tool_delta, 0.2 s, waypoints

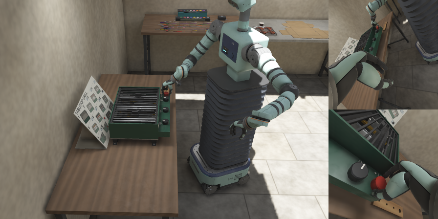R 26 1054 1624, -1 100 0, -97 -1 23, 21, tips 14 17 104, 12 63 106, 6 38 52. L 375 918 1031, 0 100 1, 64 0 -77, 26, tips 13 -20 105, 18 -58 105, 4 -59 105. Base. Camera 1176, 1 59 81, 100 -1 0

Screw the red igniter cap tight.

R499500500501500440505t500496500i501504499m500498505 L500499500500500500501t500500500i500501499m500500500 B500500500
